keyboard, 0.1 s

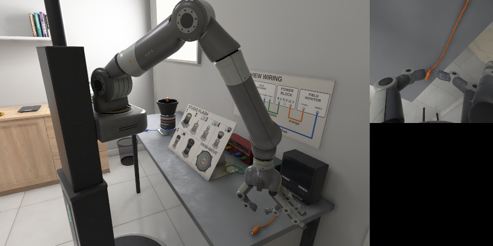R 264 522 581, 7 100 -4, 88 -8 -46, 24, tips 0 -24 158, 30 125 157, 0 23 160, -30 123 158. Base. Camera 579, 0 33 94, 100 -1 0

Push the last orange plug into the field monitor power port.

> a2 f3 s6 e5 x1
